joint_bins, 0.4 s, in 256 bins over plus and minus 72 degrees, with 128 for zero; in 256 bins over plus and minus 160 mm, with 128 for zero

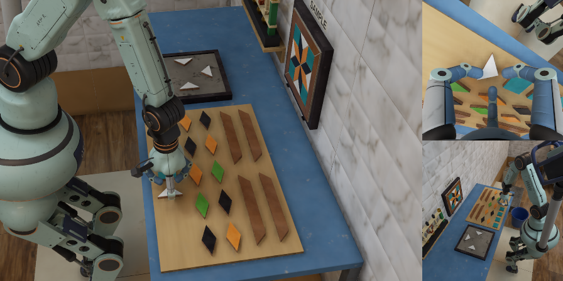R joints 36 26 126 15 22 -140, 293 -230 30, 1 0 -100, 0 100 0, 37, tips 0 -27 132, 23 13 132, -23 13 133. Torso joints 254. Base. Camera 249 -1085 1003, 13 71 -69, 99 -17 1

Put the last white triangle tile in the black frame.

129 129 127 129 128 126 66 128 128 128 128 128 128 128 128 128 128 128 128 128
